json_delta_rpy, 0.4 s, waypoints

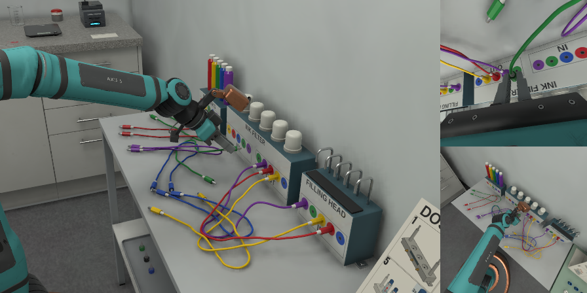R 643 171 109, 71 -7 -70, 10 99 0, 13. Camera 240 -906 710, 29 84 -46, 95 -32 2

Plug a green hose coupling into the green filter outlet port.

{"arm": {"position": {"x": 34.0, "y": -11.2, "z": -22.3}, "rotation": {"roll": -0.3, "pitch": -0.6, "yaw": 9.6}, "grip": 0.00}}
